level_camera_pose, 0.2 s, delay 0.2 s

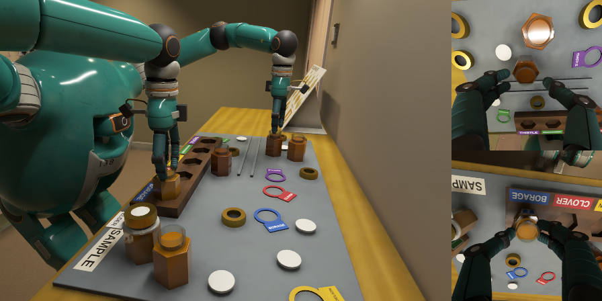R -118 236 508, -1 100 0, 2 0 100, 32, tips 0 -25 146, 12 23 147, -12 24 147. L 162 223 813, -1 100 1, -29 0 -96, 51, tips 0 34 146, 12 -34 146, -12 -34 146. Base. Camera 330, 1 36 93, 100 -2 0
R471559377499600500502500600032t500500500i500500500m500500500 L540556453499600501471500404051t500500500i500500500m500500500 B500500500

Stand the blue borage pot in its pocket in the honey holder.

R471558377499600500502500600050t500488500i500512500m500512500 L540561453499600501471500404039t500493500i500507500m500507500
